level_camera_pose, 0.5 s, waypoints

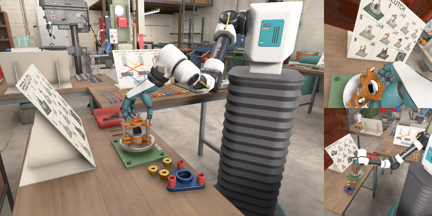R -78 263 646, -1 100 -4, -99 0 17, 51, tips 16 13 124, 21 81 125, 4 77 125, -12 72 121, -28 74 110. Base. Camera 373, 0 33 95, 100 -1 0
R480566412499600496401500517051t500500500i500500500m500500500r500500500l500500500 B500500500

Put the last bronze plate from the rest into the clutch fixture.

R480573411499600496401500516036t501523496i499485499m501492498
